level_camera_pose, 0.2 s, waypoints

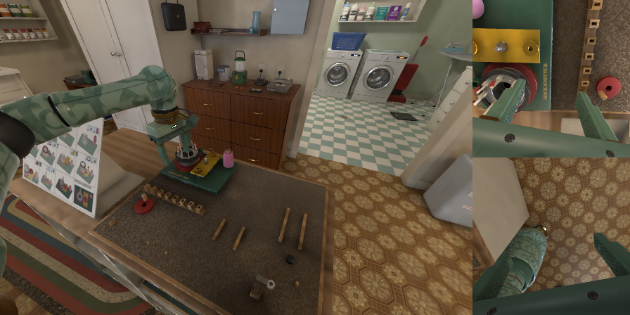R 447 237 24, -1 100 -1, 91 0 -41, 110. L -187 330 449, 0 100 1, -59 1 -81, 68. Base. Camera 469, 0 60 80, 100 0 0
R612559256499600499591500459110 L453582362500600501441501419068 B500500500

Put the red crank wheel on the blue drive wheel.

R612559256500600499591500459110 L448584357500600500472500404068
